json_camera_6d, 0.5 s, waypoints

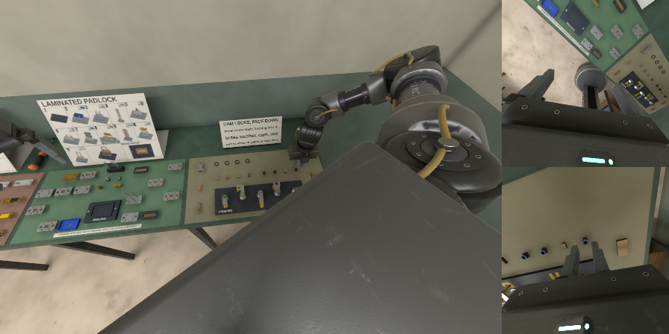R 211 -11 825, 0 54 84, 100 -7 4, 24. L -477 9 394, 0 53 84, 81 -49 31, 110. Head -36 58. Camera 744, 0 -53 -85
{"right": {"position": [0.211, -0.011, 0.825], "rotation": [-0.079, -0.840, 0.536, 0.997, -0.067, 0.042], "gripper": 0.024}, "left": {"position": [-0.477, 0.009, 0.394], "rotation": [-0.584, -0.686, 0.434, 0.812, -0.494, 0.312], "gripper": 0.110}, "head": [-0.624, 1.007]}

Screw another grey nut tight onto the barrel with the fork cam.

{"right": {"position": [0.212, 0.007, 0.851], "rotation": [-0.141, -0.839, 0.526, 0.990, -0.120, 0.074], "gripper": 0.024}, "left": {"position": [-0.477, 0.010, 0.393], "rotation": [-0.585, -0.685, 0.434, 0.811, -0.495, 0.313], "gripper": 0.110}, "head": [-0.622, 1.007]}
